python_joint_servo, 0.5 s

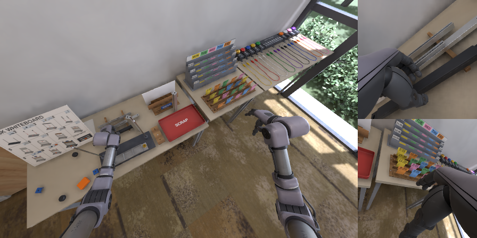R joints 8 35 117 30 -84 15, 500 -400 286, 0 0 -100, 100 0 0, 96, tips 15 -12 123, 26 105 124, 5 106 125, -16 106 122, -40 102 103. L joints 12 18 65 -2 -43 32, 533 480 39, 3 1 -100, -87 -49 -3, 38, tips 15 -20 125, 23 -73 125, 5 -73 125, -11 -40 66, -27 -38 60. Torso joints 532. Base. Head 0 63. Camera 223 0 885, 45 0 -89, 0 -100 0
right.servo_j([0.141, 0.606, 2.043, 0.524, -1.467, 0.263])
right.gripper.move(0.096)
right.move_thumb(0.015, -0.012, 0.123)
right.move_index(0.026, 0.105, 0.124)
right.move_middle(0.005, 0.106, 0.125)
right.move_ring(-0.016, 0.106, 0.122)
right.move_little(-0.040, 0.102, 0.103)
left.servo_j([0.216, 0.317, 1.128, -0.030, -0.750, 0.561])
left.gripper.move(0.038)
left.move_thumb(0.015, -0.020, 0.125)
left.move_index(0.023, -0.073, 0.125)
left.move_middle(0.005, -0.073, 0.125)
left.move_ring(-0.011, -0.040, 0.066)
left.move_little(-0.027, -0.038, 0.060)
torso.move(0.532)
base.move(0.000, 0.000, 0.000)
head.move(0.000, 1.100)

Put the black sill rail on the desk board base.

left.servo_j([0.228, 0.308, 1.080, -0.044, -0.710, 0.566])
left.gripper.move(0.037)
left.move_thumb(0.015, -0.022, 0.125)
left.move_index(0.023, -0.072, 0.125)
left.move_ring(-0.012, -0.040, 0.065)
